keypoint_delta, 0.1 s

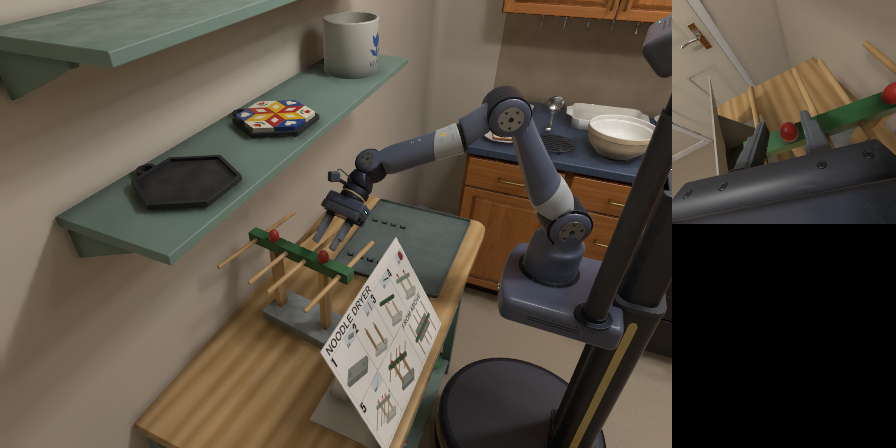R -41 699 911, -52 58 -63, -76 1 65, 42. Base. Camera 1865, -1 58 82, 100 2 0

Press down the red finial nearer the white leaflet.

R495519493 B500500500
